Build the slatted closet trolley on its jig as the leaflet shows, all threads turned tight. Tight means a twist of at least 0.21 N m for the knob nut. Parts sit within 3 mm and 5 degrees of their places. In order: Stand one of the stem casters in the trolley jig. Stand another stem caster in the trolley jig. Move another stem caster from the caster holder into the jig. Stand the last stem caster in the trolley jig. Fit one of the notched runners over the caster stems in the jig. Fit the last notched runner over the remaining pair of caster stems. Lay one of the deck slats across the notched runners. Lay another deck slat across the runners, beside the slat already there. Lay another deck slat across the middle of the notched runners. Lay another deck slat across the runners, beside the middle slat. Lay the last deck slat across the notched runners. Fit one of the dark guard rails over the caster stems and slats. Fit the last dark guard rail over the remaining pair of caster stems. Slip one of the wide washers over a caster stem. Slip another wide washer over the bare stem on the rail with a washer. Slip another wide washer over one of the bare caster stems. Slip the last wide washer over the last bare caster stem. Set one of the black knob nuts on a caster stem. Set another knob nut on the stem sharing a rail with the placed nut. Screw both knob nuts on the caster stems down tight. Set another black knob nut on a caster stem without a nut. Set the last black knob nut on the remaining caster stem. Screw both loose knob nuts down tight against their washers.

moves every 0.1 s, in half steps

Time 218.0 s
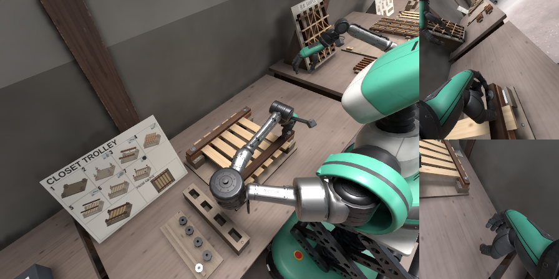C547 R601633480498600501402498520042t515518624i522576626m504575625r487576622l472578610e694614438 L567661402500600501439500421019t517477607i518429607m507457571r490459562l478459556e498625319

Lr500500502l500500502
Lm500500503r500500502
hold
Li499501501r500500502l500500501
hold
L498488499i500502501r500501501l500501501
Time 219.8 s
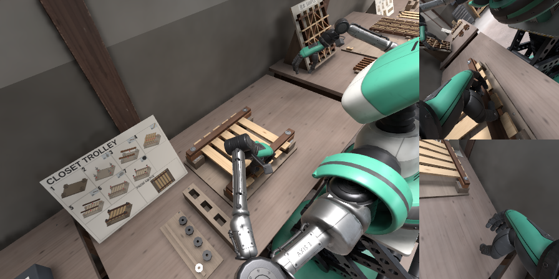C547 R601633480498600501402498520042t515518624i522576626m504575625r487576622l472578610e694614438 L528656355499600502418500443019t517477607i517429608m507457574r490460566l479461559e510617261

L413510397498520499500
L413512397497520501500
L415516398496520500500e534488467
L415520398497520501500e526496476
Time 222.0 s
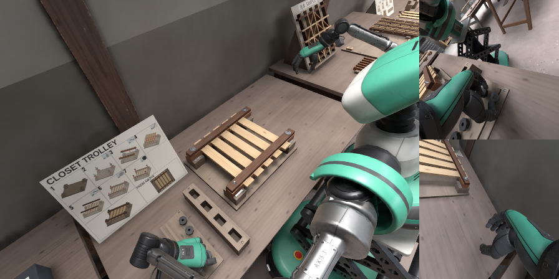C547 R601633480498600501402498520042t515518624i522576626m504575625r487576622l472578610e694614438 L470678284499600501401499487019t517477607i517429608m507457574r490460566l479461559e518613252

L500530500501500498500
L501532498
L501526498
L501514498
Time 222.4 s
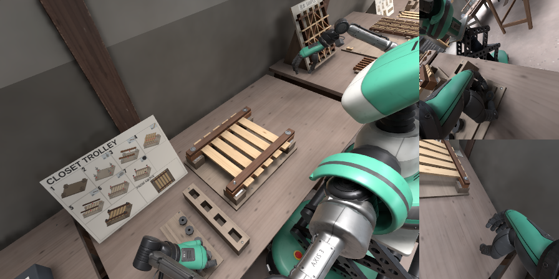C547 R601633480498600501402498520042t515518624i522576626m504575625r487576622l472578610e694614438 L470684284500600501401500487019t517477607i517429608m507457574r490460566l479461559e517614253

hold
hold
Lt500498500i501504500
Lt500496500i501506500
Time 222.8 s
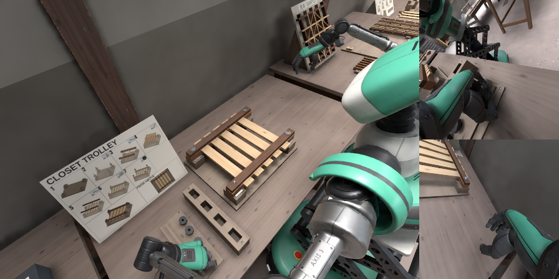C547 R601633480498600501402498520042t515518624i522576626m504575625r487576622l472578610e694614438 L470685284499600501401500487017t517476607i517431608m507457574r490460566l479461559e517614253

hold
Lt500497500i500506500
Lt500498500i500506500
Lt501498500i501506500
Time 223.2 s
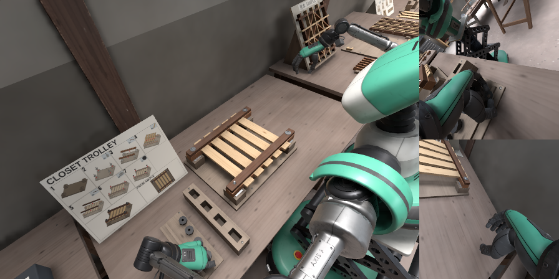C547 R601633480498600501402498520042t515518624i522576626m504575625r487576622l472578610e694614438 L470685284499600501401500487011t517473607i518438609m507457574r490460566l479461559e517614253

Lt500501499i500501499
Lt500499499i500502498m500500499r500500499
Lt500497498i501503497m500500497r500500497l500500497
hold
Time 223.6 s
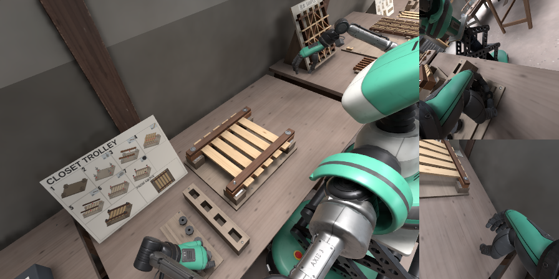C547 R601633480498600501402498520042t515518624i522576626m504575625r487576622l472578610e694614438 L470685284499600501401500487009t517472606i518439607m507457572r490460564l479461558e517614253

Lt500496499i500504499m500500497r500500497l501500497
Li500504499m500500497r500500497l501499498
Lt500498499m500500497l501499498
Li501505498m500500497r500500497l500500498
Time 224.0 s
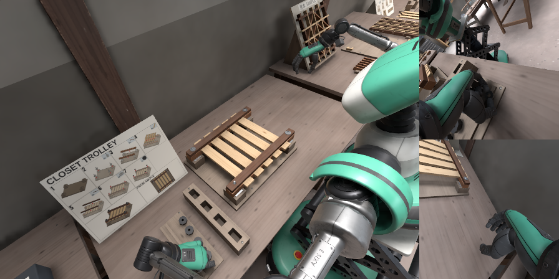C547 R601633480498600501402498520042t515518624i522576626m504575625r487576622l472578610e695614438 L470685284499600501401500487008t517471607i518438608m507457569r490460561l479460555e517614253

Lm500500497l500500498
L500498500
L499480502m500500497r500499498l500499498
L503460507500498500500
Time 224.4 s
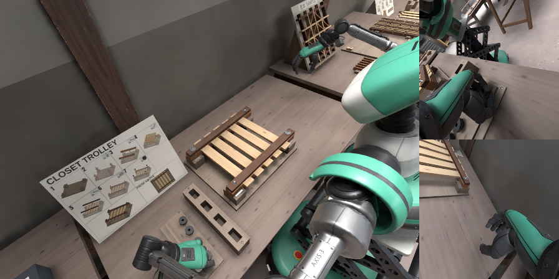C547 R601633480498600501402498520042t515518624i522576626m504575625r487576622l472578610e694614438 L470683284499600501401500487009t517471606i518438608m507457566r490460559l479460553e517614252

L515446526500490500500
L527442547500482500500
L542448573500474500500m500499500r500499499e517496484
L553454589500466500500
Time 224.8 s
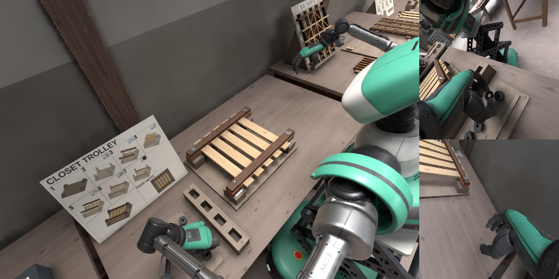C547 R601633480498600501402498520042t515518624i522576626m504575625r487576622l472578610e694614438 L477671296499600501404499472009t517471606i518438608m507456565r490459558l478459552e520612250

L557458599501462498500
L557458599501462498500
L557460599501464498500
L557460599503462499500
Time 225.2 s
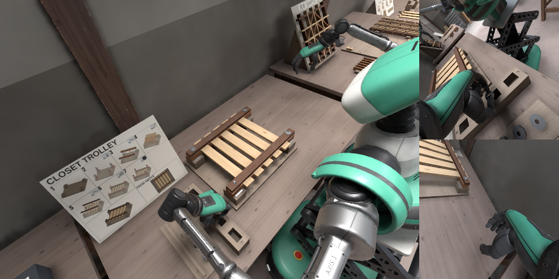C547 R601633480498600501402498520042t515518624i522576626m504575625r487576622l472578610e694614438 L488662317499600500415499447009t517471607i518438608m507456565r490458557l478459552e523611248

L556458600503462499500
L557458599503462499500
L552462591503466499500
L545468580503470499500
